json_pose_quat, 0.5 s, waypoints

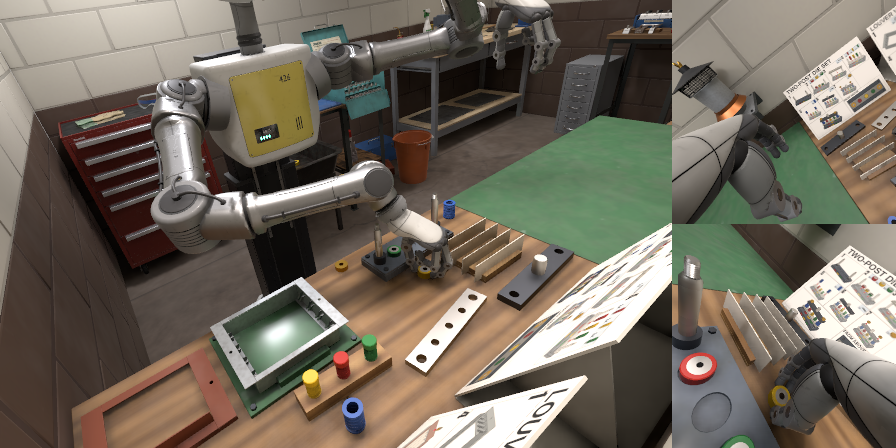R 648 25 18, 0 0 -100, 88 47 0, 25, tips 15 27 134, 26 68 135, 7 69 135, -11 44 71. L 615 335 363, 0 0 -100, -100 0 0, 66, tips 12 -10 134, 25 -92 136, 6 -92 136, -11 -44 71. Base. Camera 1066 -433 534, -73 44 -53, 58 80 -13
{"right": {"position": [0.648, 0.025, 0.018], "rotation": [0.000, 0.514, 0.858, -0.001], "gripper": 0.025, "thumb": [0.015, 0.027, 0.134], "index": [0.026, 0.068, 0.135], "middle": [0.007, 0.069, 0.135], "ring": [-0.011, 0.044, 0.071]}, "left": {"position": [0.615, 0.335, 0.363], "rotation": [0.001, 0.707, -0.707, 0.000], "gripper": 0.066, "thumb": [0.012, -0.010, 0.134], "index": [0.025, -0.092, 0.136], "middle": [0.006, -0.092, 0.136], "ring": [-0.011, -0.044, 0.071]}, "base": [0.000, 0.000, 0.000]}

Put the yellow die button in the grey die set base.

{"right": {"position": [0.638, 0.026, 0.045], "rotation": [0.000, 0.519, 0.855, -0.002], "gripper": 0.008, "thumb": [0.017, 0.056, 0.124], "index": [0.024, 0.054, 0.130], "middle": [0.006, 0.056, 0.130], "ring": [-0.011, 0.044, 0.066]}, "left": {"rotation": [0.000, 0.707, -0.707, 0.000]}}
